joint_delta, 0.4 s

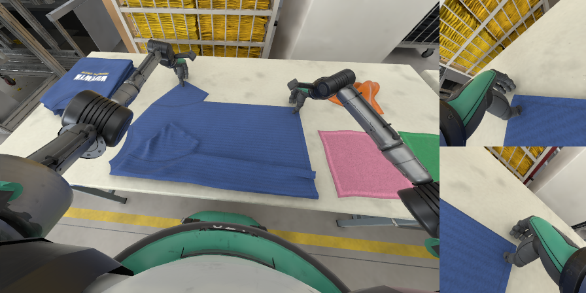R joints 43 41 -37 90 33 -64 31, 612 -252 816, 3 1 -100, 100 0 3, 44, tips 15 18 124, 21 76 126, 4 76 125, -12 77 122, -27 79 110. L joints 67 15 -33 37 30 -52 8, 743 248 816, 2 0 -100, -100 -1 -2, 44, tips 14 -18 125, 21 -76 126, 4 -76 125, -12 -77 122, -28 -79 109. Torso joints 238. Base. Head 6 53. Camera 126 7 1272, 49 6 -87, 10 -100 -1

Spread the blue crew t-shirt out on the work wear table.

R499498498495497506500489t500505500i500493500m500495500r500495500l500497500 L501496500487500509497489t500494500i500505500m500505500r500507500l500504500 B500500500
